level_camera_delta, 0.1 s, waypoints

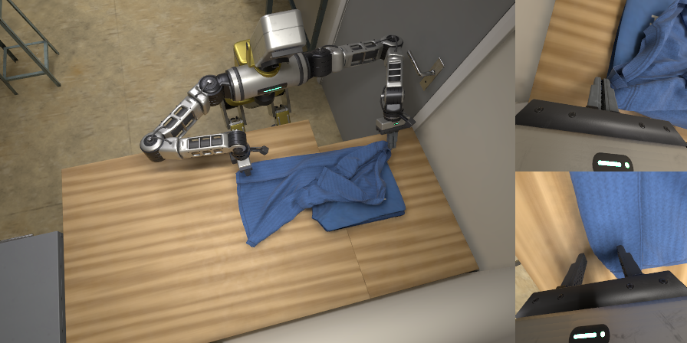R -11 1196 507, 14 99 -1, 22 -4 -97, 56. L 555 1142 580, 22 82 -52, -96 9 -26, 3. Base. Camera 1223, 2 93 38, 100 -3 0

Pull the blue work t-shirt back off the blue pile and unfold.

R499506502500500500500 L501500500500500500499
